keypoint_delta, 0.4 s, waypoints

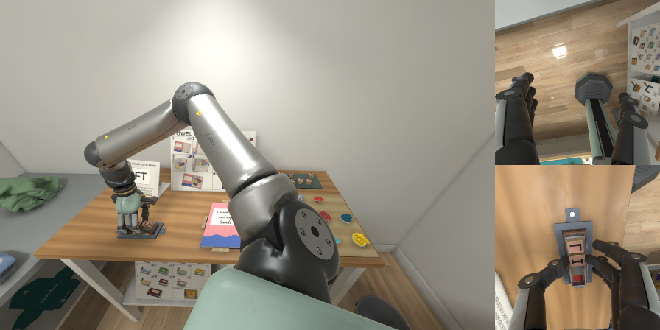R -391 516 397, 1 100 -6, -2 -6 -100, 20, tips 0 -20 144, 23 31 147, 0 18 146, -23 31 147. L -560 304 -191, 0 100 0, 32 0 95, 126, tips 0 76 145, 23 -74 147, 0 -74 147, -23 -74 147. Base. Head -71 33. Camera 567, 0 55 84, 100 0 0

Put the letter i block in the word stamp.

R502504500499499486500501515t500504499i500500500m500496499r500500500 L500500500500500500500500500 B500500500
